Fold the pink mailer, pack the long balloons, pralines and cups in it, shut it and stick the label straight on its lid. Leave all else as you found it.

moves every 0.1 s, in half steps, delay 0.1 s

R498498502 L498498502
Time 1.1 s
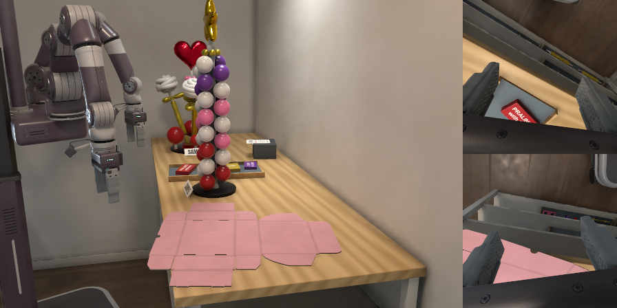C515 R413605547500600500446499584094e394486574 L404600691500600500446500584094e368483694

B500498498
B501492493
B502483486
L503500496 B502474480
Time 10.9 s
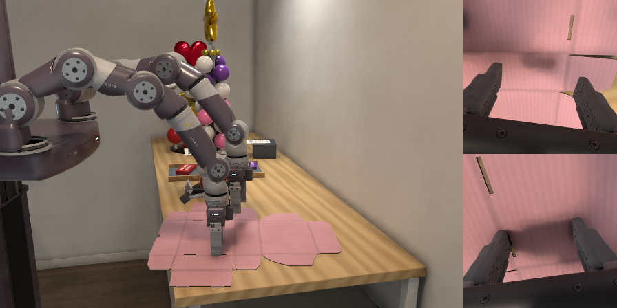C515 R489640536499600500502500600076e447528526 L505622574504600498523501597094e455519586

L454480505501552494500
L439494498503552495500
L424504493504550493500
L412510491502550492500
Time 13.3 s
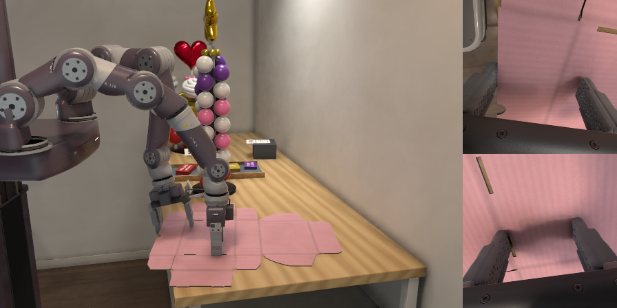C515 R489640536500600500503500600076e447528526 L457639568521597490598479498094e447514573

L519458496500498498500
L525450495
R494520499500498500500 L538446495
L550448496500498498500
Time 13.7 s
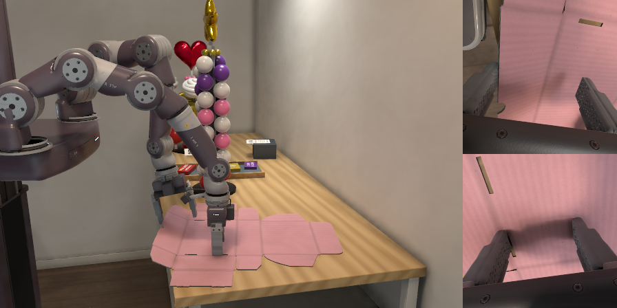C515 R489640536500600500503500600076e447528526 L460630568521597491598479498094e445506574

L566458495502498502500
L579470493503498505500
L585490494505498507500
L582508496506498509500
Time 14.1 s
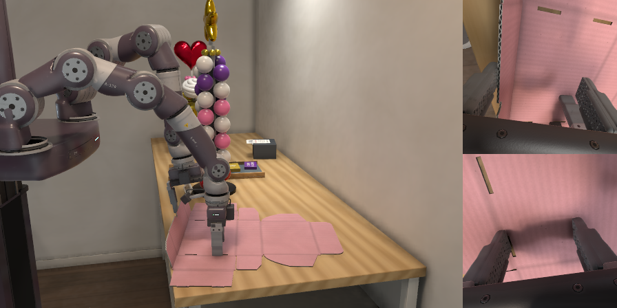C515 R489640536500600500503500600076e447528526 L473622567517598494599483498094e444499578

L574526498502498509500
L562538498503498507500
L543544498503500507500
L529542498503500505500
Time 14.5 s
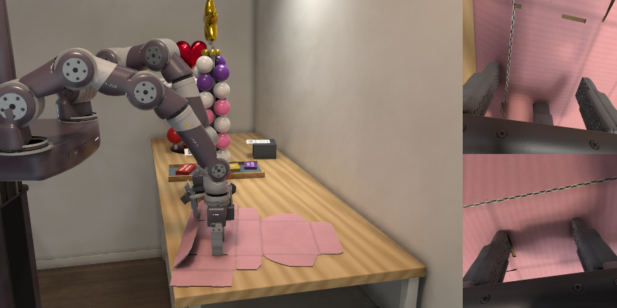C515 R489640536500600500503500600076e447528526 L487628567508600497600492498094e450509579

L521538498500500500500
L520538500
L516536499
hold
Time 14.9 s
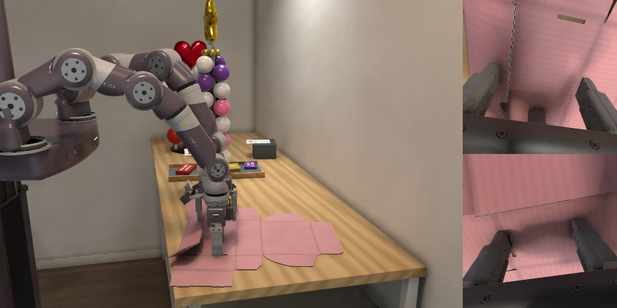C515 R489640536501600500503500600076e447529526 L489631567501600498600499498094e452516580

L512530500
hold
L510526500
hold
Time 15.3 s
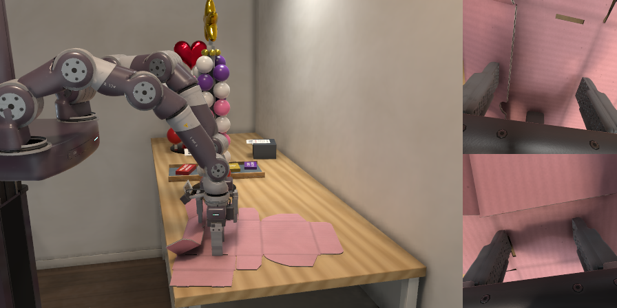C515 R489640536501600500503500600076e447528526 L490632567502600498600498498094e453518580

hold
L485480503501500496500
L464448509502500500476
L450454517502500500500
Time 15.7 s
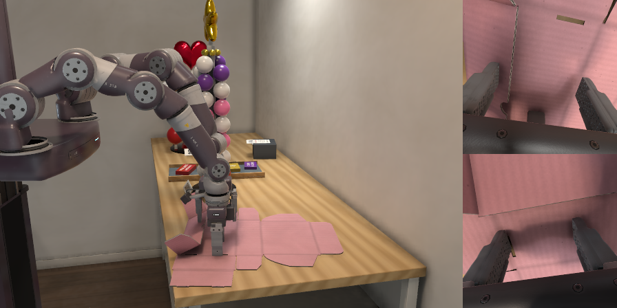C515 R489640536500600500503500600076e447528526 L488630567502600499600498498094e452516579

L443476521502500502500
L440488525
L442492527501500504480
L451502533
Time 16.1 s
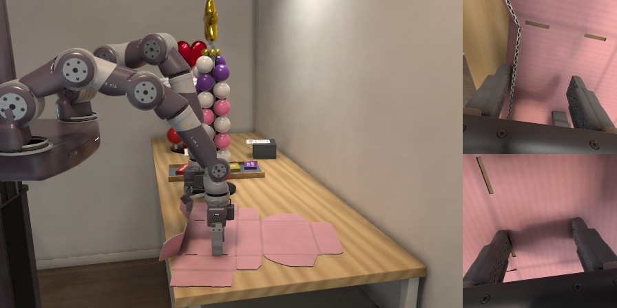C515 R489640536500600500503500600076e447528526 L476625572501600499600499498056e449505581

L459512543
L462516546
L465516542
L478510526
